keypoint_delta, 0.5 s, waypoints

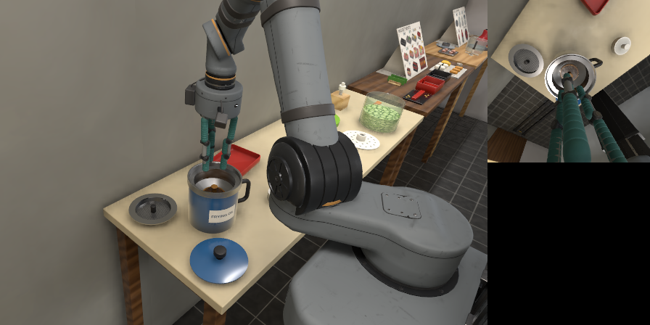R -23 483 736, -1 100 2, 64 -1 76, 34. Base. Camera 1462, 6 54 84, 99 -11 0

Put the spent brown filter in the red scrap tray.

R506507500503501498503500498 B500500500
